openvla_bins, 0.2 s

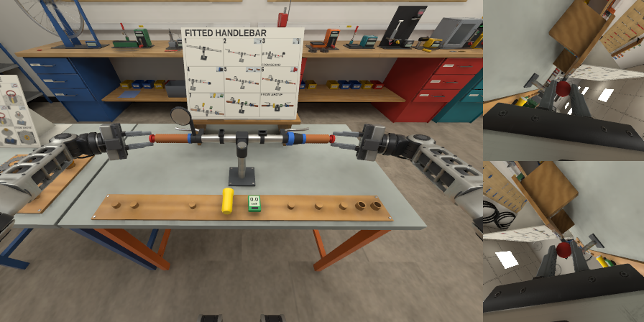R 330 -77 565, -88 -18 44, -1 93 36, 28. L -327 -79 567, 88 -16 44, 1 -93 -37, 27. Base. Head 0 46. Camera 1343, 0 -70 -72

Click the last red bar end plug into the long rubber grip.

124 129 128 128 128 128 0 132 128 128 128 128 128 0 128 128 128 128 128
